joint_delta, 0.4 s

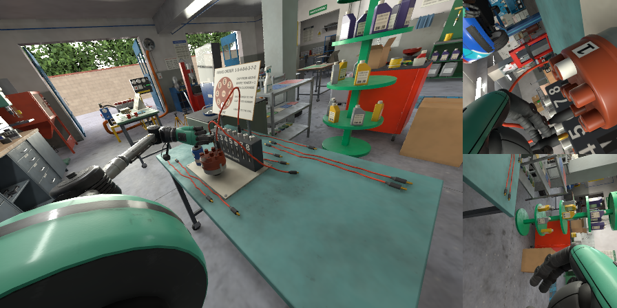R joints 48 62 23 120 83 -101 -39, 447 -381 1138, 54 -30 -78, 56 82 8, 24, tips 15 27 124, 24 66 126, 6 66 126, -10 41 65, -22 39 59. L joints -39 76 58 58 -22 81 12, 453 650 980, 97 0 -25, 0 100 -1, 9, tips 15 -35 124, 24 -58 125, 6 -59 125, -10 -43 56, -22 -42 51. Torso joints 172. Base. Head 51 22. Camera 157 72 1240, 49 72 -49, 76 -63 -17

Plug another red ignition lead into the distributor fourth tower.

R500500500500500500500499t500500501i500499500m500500499r500500500l500500499 L487508509493474510529491t500485494i499505498m499510495r499500500l500500500 B500500500
